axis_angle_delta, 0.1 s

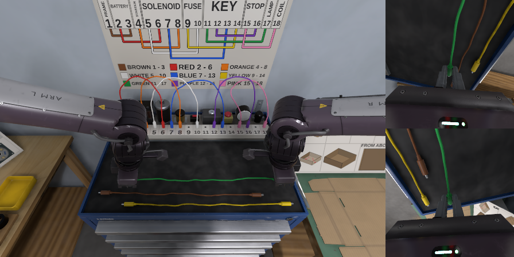R 442 -270 43, 7 -25 -97, 99 -9 10, 11. L 436 200 43, 7 25 -97, -99 -12 -10, 11. Base. Head 0 46. Camera 138 0 584, 70 0 -72, 0 -100 0

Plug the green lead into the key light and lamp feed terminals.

right position: 0.5 -0.1 1.5; rotation: 0.68 -0.52 -0.52 9.6; gripper: 0.0
left position: 0.4 -0.4 1.5; rotation: -0.69 -0.48 0.54 9.3; gripper: 0.0
base: 0.0 0.0 0.0
